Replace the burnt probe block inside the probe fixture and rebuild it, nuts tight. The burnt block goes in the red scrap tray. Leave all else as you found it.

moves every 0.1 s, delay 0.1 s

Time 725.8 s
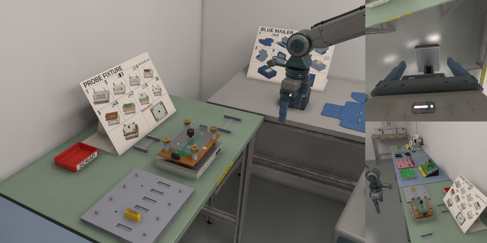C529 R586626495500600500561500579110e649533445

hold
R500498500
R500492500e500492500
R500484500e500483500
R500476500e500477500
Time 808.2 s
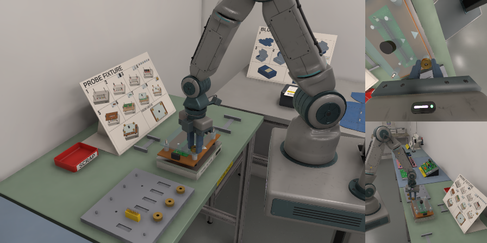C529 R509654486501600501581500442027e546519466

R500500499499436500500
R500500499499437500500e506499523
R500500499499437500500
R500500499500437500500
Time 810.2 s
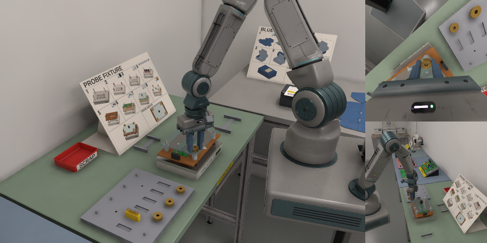C529 R509655486501600500426501433027e556525508

R498498499500452501500
R498498499499468500515
R498498499499484500507
R499499499
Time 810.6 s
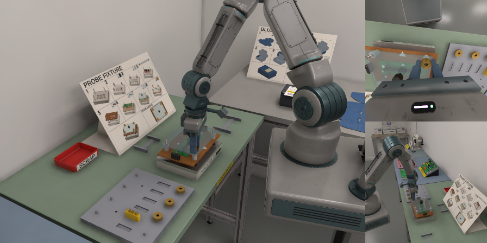C529 R509654486501600500477501403042e558528514

R501501500500499501500
hold
R500500500
hold
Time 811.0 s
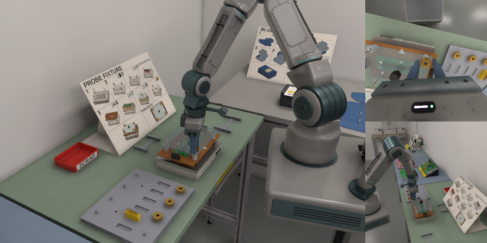C529 R509654486500600500479500402034e558528514

hold
R500500500500525499500
R501500500499550499500
R500500499500562500500
R500500500500563500500
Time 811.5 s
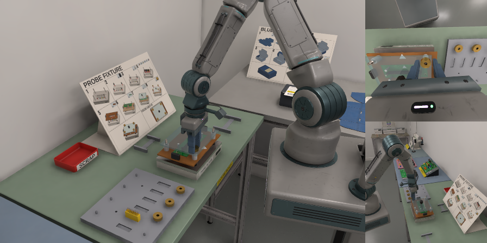C529 R509654486501600500439500421034e556525507

R500500500500563499500
R500500500499563499500
R500500500500562500500
R500500500500562500500
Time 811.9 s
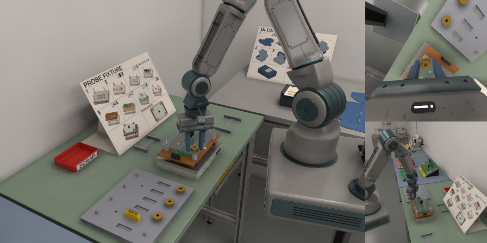C529 R509654486501600499400501499034e554521497

R500500500500562499500
R500500500500563499500
R501500500500563499500
R501500500500563500500
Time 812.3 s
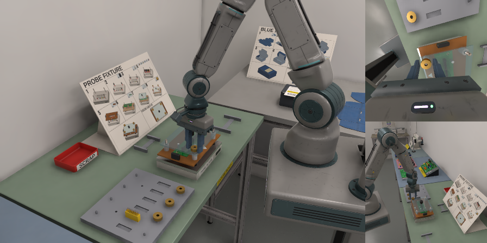C529 R509654486501600500437500577034e552519488

R500500501500562500500
R500500501500562500500
R500500500500562500500e496499485
R500500500500563499500
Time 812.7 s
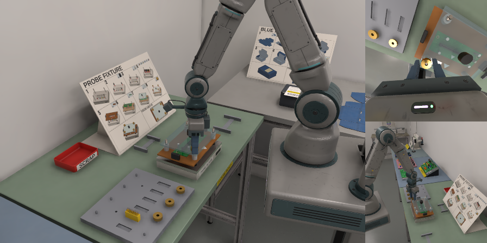C529 R509654486500600500510500600034e550518482

R500500500500563499500
R500501500500562500500
R500500500500562500500
R501500500500563500500
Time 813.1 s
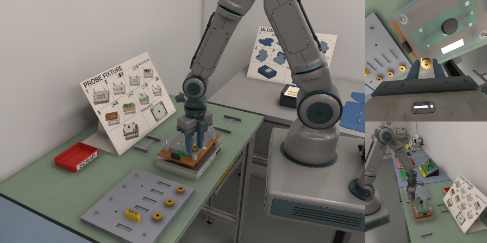C529 R509654486500600500589499545034e548518474

R500500500500563500500
R500501500500562500500
R500500500500562500500
R501500500500562500500
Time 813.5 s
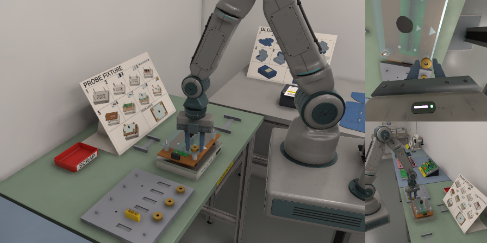C529 R509654486501600500591500458034e546518466

R501500500500563500500
R501501500500563499500e495504483
R500500501500562499500
R500500500501560500500
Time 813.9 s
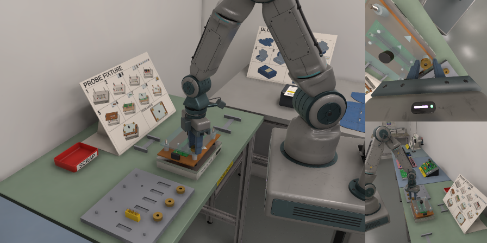C529 R509654486501600500524499403034e544520459

R500500500501548500500
R500500500500532500489
R500500501500516500500
hold
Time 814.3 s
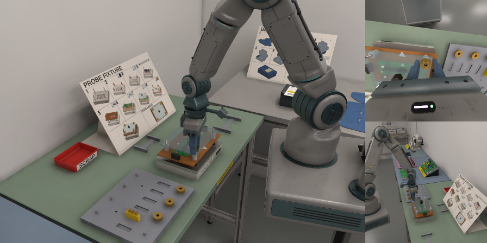C529 R509654486501600500467500406027e543521454

hold
R500500500500496500494
R500500500500475500500
R500500500500452500500
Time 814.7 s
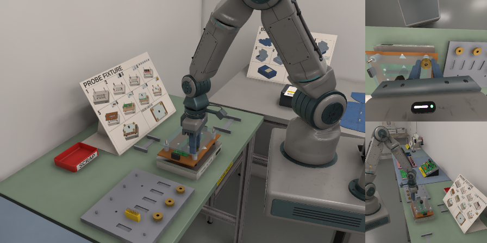C529 R509654486501600500467500406027e543521455

R500500500500440500500
R500500500500437500500
R500500500500437500500
R500500500500437500500
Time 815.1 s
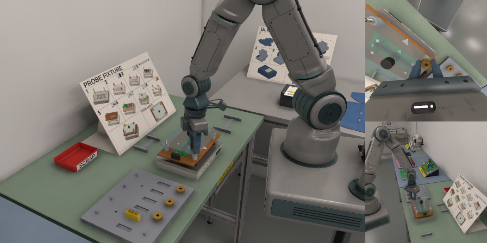C529 R509654486501600501549500413027e545519463

R500500499499438500500
R500500499499438500500
R500500499500437500500
R500500499500437500500
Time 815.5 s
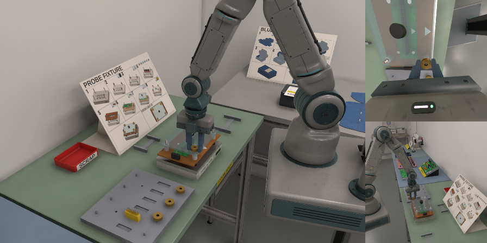C529 R509654486500600501599500483027e547518470

R500500499500437500500e505499522
R500500499499437500500
R500500499499438500500
R500500499500438500500
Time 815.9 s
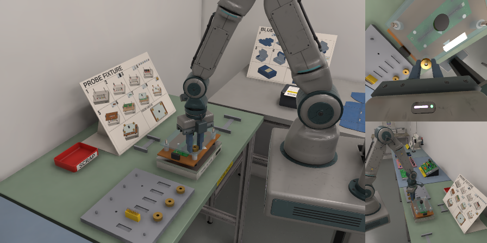C529 R509654486500600501581499558027e549518476

R500500499500437500500
R500500499500437500500
R501500499500438500500
R501500499500438500500
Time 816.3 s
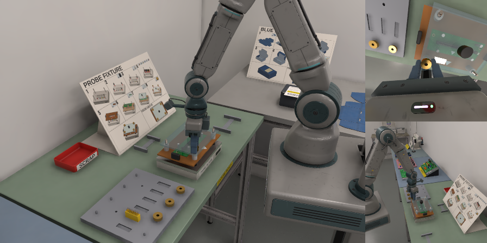C529 R509654486500600500494500600027e551518485

R501500500500437500500
R501500500500437500500
R501500500500437500500
R500500500500438500500
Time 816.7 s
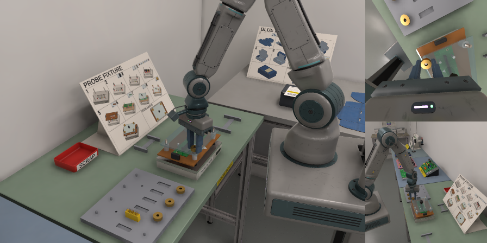C529 R509654486501600500418500557027e553520493

R500500500500438501500
R500500500500437501500
R500500500500437501500
R500500500500438501500
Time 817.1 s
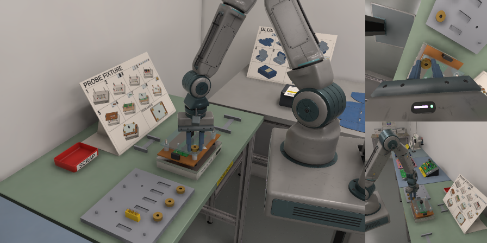C529 R509654486501600500401501483027e555522500

R500500500500438501500
R500500500500440501500
R500500500500452500500
R500500500500467500515
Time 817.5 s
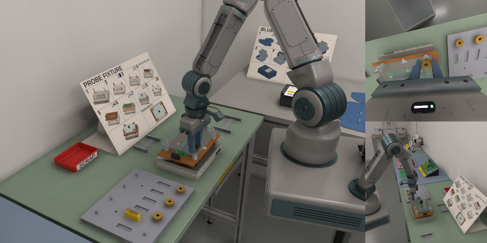C529 R509655486501600501459501409027e557527512

R500500500499483500507
hold
R500500500500500500500
Re500501502
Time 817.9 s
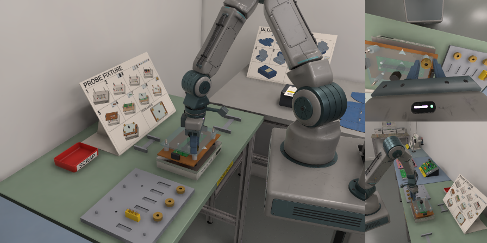C529 R509655486501600500480500402034e558528514

hold
hold
R500500500500525500500
R500500499500550500500
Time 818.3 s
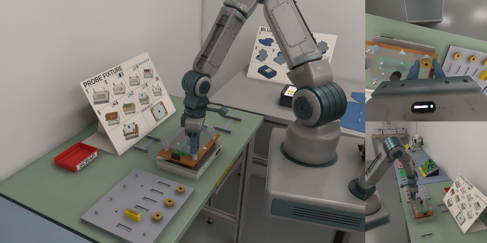C529 R509655486501600500477500403034e557528513

R500500499500562500500
R500500500499563500500
R500500501499563499500
R500500500500562499500
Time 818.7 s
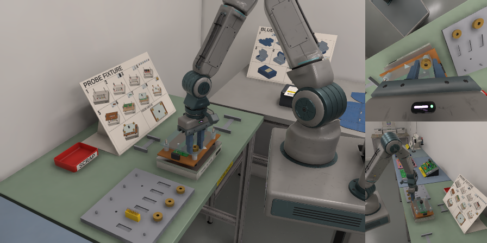C529 R509655486500600500410500456034e555523503

R500500500500562499500
R500500500500563500500
R500499500500563500500
R500499500500562499500
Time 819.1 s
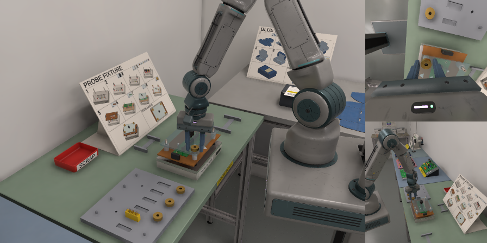C529 R509655486500600500409500542034e553520493

R500500500500562499500
R500500500500563500500
R500500500500563500500
R501500500500562499500
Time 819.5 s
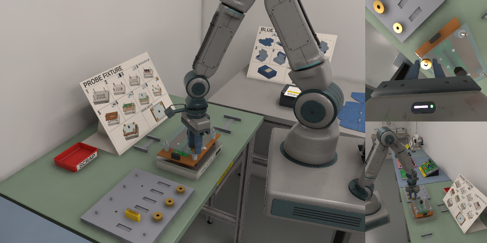C529 R509654486500600500477500597034e551518484

R500500500500562499500e497499486
R500500500500563500500
R500500500500563500500
R500500500500562500500
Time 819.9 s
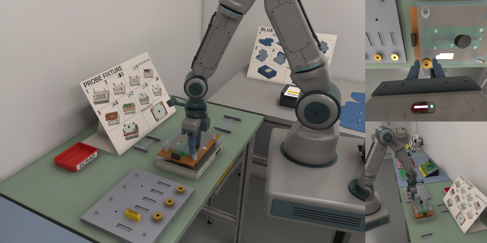C529 R509654486501600500552499585034e550518480

R500500500500562500500
R500500500500562500500
R500499500500563500500
R500500500500563500500
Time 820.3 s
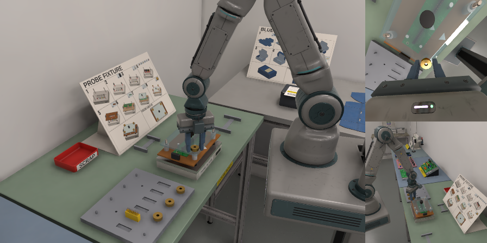C529 R509654486500600500600500502034e548518470

R500500500500562500500
R501500500500562500500
R500500500500562500500
R501500500500563499500
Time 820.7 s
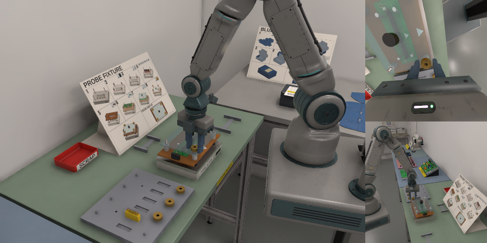C529 R509654486500600500572500430034e546518465

R500500500500563499500
R500500500501560500500e495504483
R500500500501547500500
R500500501500532500489
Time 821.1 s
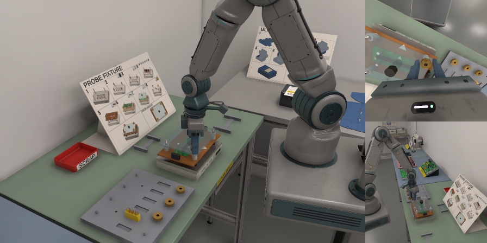C529 R509654486501600500491500400034e544520457

R500500501500516500500
R500500500500506500500
hold
R500500500500496500500
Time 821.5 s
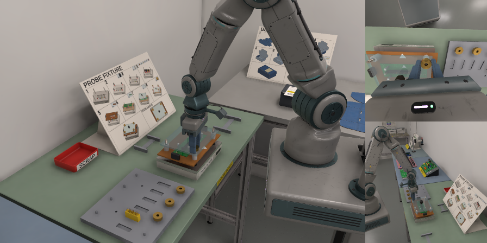C529 R509654486501600500462500408027e543521455

R500500500500475500494
R500500500500452500500
R500500500500440500500
R500500500500438500500
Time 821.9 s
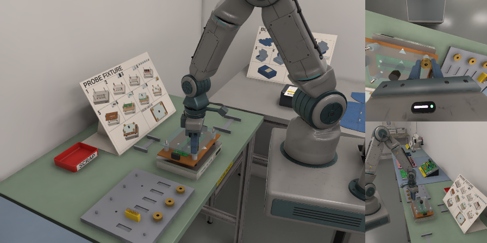C529 R509654486501600500506500400027e545519459

R500500500500438500500
R500499500500438500500
R500499500500438500500
R500499499500438500500
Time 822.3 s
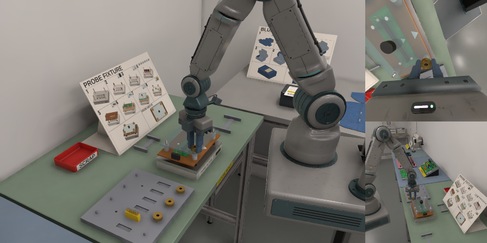C529 R509654486501600501581500441027e547518467

R500499499499438500500
R500499499499438500500
R500499499500438500500
R500499499500437500500
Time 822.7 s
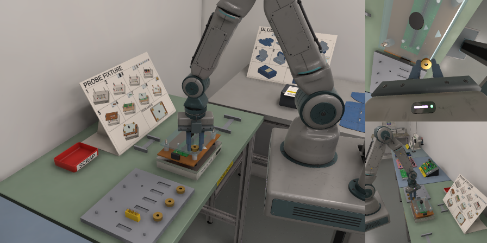C529 R509654486501600501599499515027e548518472

R500499499499438500500
R500499499499438500500
R500499499500438500500
R500499499500438501500
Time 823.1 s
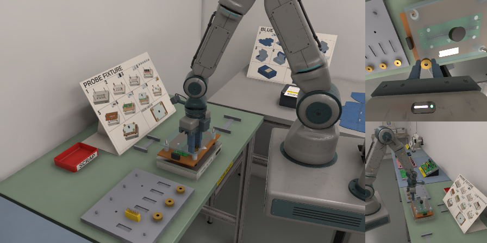C529 R509654486501600500541499591027e550518480

R500499500500438500500
R500499500500438500500e507502522
R500499500500438500500
R500499500500438501500
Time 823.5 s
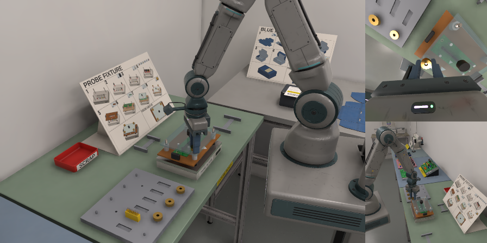C529 R509654486501600500454500589027e552519489

R500498500500438501500
R500498500500438500500
R500498500500438500500
R500498500500438501500
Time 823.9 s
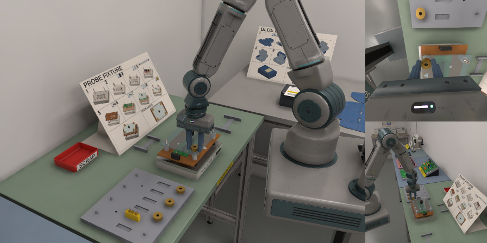C529 R509654486501600500405501531027e554520495

R500498500500438501500
R500498500500438501500
R500498500500438501500
R500498500500438501500
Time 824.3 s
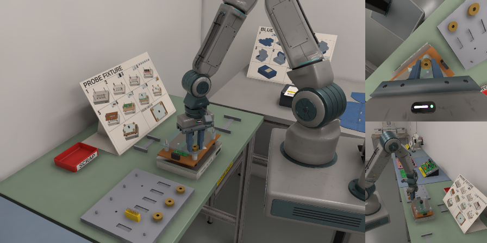C529 R509654486501600500416501446027e556523504

R500498500500438501500
R500498500500438501500
R500498500500438500500
R501499500500442500500
